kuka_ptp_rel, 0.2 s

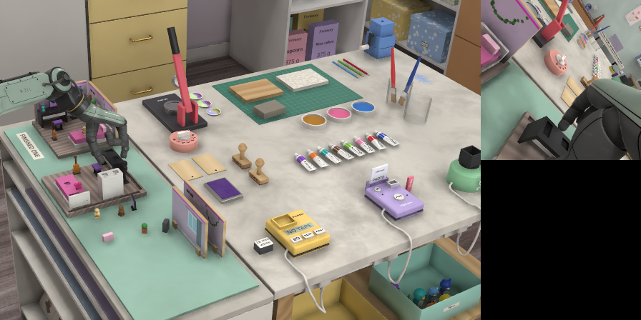R joints -41 12 69 -37 -56 38, 558 276 829, 8 -26 -96, 98 20 3, 27, tips 20 25 149, 20 89 150, 8 53 81, -13 50 72. Torso joints 821. Camera 251 -1519 1951, 30 79 -53, 95 -32 5

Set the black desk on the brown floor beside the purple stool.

GRIP(29.0)
SET_index({index_x 0.0, index_y -1.2, index_z 0.0})
SET_middle({middle_x -1.0, middle_y -0.4, middle_z 4.5})
SET_ring({ring_x 0.1, ring_y -0.8, ring_z 3.1})
